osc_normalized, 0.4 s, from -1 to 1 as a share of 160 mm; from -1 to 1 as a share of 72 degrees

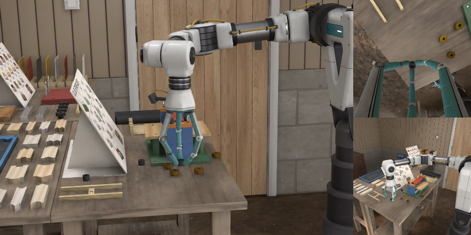R 546 111 88, 1 1 -100, -89 -45 -2, 14, tips 0 -14 198, 12 7 199, -11 6 199. Base. Camera 753 1628 588, -13 -96 -24, -99 14 -2

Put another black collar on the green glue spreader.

[-0.120, -0.507, 0.187, 0.001, -0.001, 0.142, 1.00, 0.000, 0.000, 0.000, 0.000, 0.000, 0.000, 0.003, 0.011, -0.003, 0.000, 0.000, 0.000]
